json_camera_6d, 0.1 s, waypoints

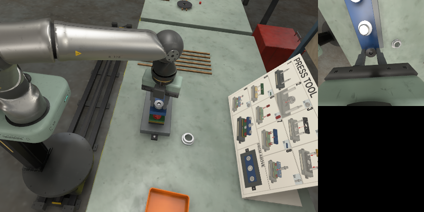R 0 -8 661, -9 61 79, 97 24 -7, 31. Base. Camera 649, 9 -61 -79
{"arm": {"position": [0.000, -0.008, 0.661], "rotation": [0.228, -0.757, 0.612, 0.969, 0.237, -0.068], "gripper": 0.031}, "base": [0.000, 0.000, 0.000]}

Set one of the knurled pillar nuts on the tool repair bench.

{"arm": {"position": [0.000, -0.010, 0.658], "rotation": [-0.485, -0.719, 0.497, 0.870, -0.338, 0.360], "gripper": 0.000}, "base": [0.000, 0.000, 0.000]}
